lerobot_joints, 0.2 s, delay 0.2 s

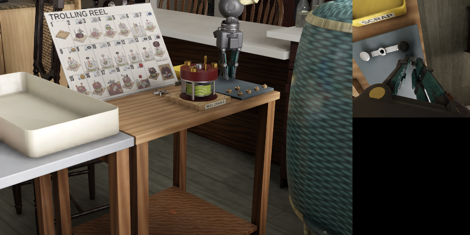R joints 151 38 14 114 -53 -53 67, 658 -346 37, 1 0 -100, -57 -82 0, 15. Torso joints 439. Camera -363 1101 473, 62 -71 -33, -75 -66 1
{"j1.pos": 151.2, "j2.pos": 37.9, "j3.pos": 14.2, "j4.pos": 114.4, "j5.pos": -52.8, "j6.pos": -53.5, "j7.pos": 67.3, "grip.pos": 13, "t1.pos": 438.7}

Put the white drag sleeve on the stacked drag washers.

{"j1.pos": 154.3, "j2.pos": 38.0, "j3.pos": 16.0, "j4.pos": 113.9, "j5.pos": -50.5, "j6.pos": -57.8, "j7.pos": 66.5, "grip.pos": 7, "t1.pos": 438.8}
